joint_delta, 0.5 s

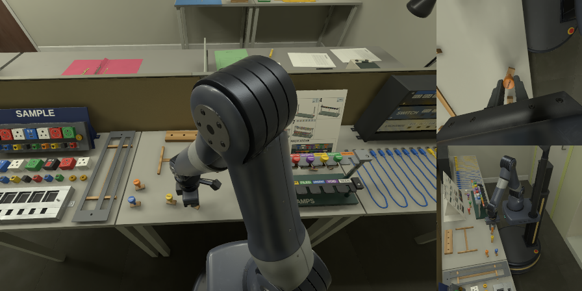R joints -40 33 112 0 35 -54, 322 223 56, 0 0 -100, -100 -8 0, 22. Torso joints 416. Head -3 50. Camera 18 150 717, 64 -3 -77, -5 -100 0

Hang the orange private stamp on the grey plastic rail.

R565388538500574564478 E499500
